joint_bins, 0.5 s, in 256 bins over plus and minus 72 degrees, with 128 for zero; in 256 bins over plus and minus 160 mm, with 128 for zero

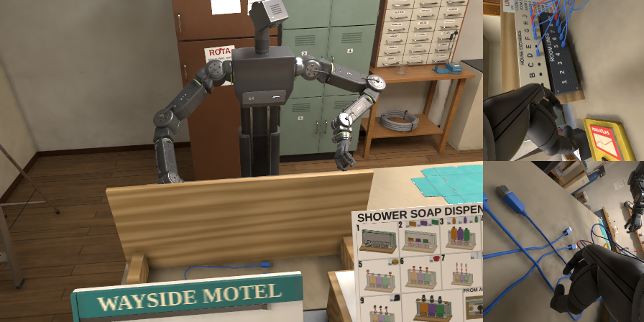R joints 42 50 -62 63 114 -67 -131, 493 -307 30, 31 14 -94, -42 91 0, 10, tips 14 23 90, 14 55 92, 6 37 62, -8 34 55, -18 33 50. L joints 6 73 -34 130 7 -46 8, 469 305 186, 56 47 -68, -64 77 0, 16, tips 14 -20 90, 14 -59 92, 5 -37 62, -9 -34 55, -18 -33 49. Torso joints 816. Base. Camera 1642 -184 1019, -84 4 -54, 7 100 -4

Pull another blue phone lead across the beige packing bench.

126 121 129 116 128 127 120 12 128 131 126 129 122 126 128 128 126 128 128 127 128 128 128 128 128 128 128 128 128 128 50 128 128 128 128 128 128 128 128 128 128 128 128 128 128 128 128 128 128 128
